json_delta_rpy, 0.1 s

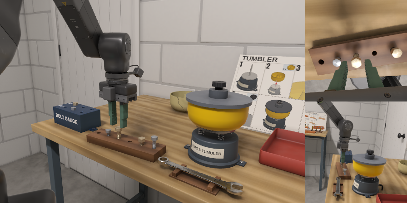R 384 -313 77, 0 0 -100, -85 -53 0, 31. Base. Camera -278 -151 318, 89 -37 -25, -38 -93 1

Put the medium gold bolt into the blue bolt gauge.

{"arm": {"position": {"x": -0.7, "y": 0.4, "z": -4.1}}}
